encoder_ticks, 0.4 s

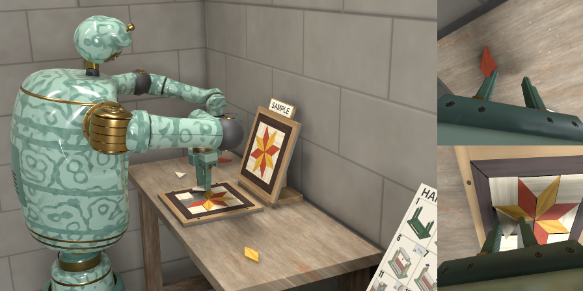R joints 91 3 -97 91 111 -100 109, 426 52 849, 0 -1 -100, 19 -98 1, 33. L joints 99 43 -106 70 -110 86 -36, 591 335 848, 1 -1 -100, -60 -80 0, 48. Torso joints 275. Base. Camera -174 -1552 1512, 36 88 -30, 92 -39 -3
3082,2087,944,3085,3315,911,3285,33,3169,2538,838,2849,796,3031,1642,48,275,0,0,2048

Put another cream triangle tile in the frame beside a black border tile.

3084,2056,926,3067,3305,936,3402,0,3147,2505,835,2691,836,3021,1402,48,275,0,0,2048
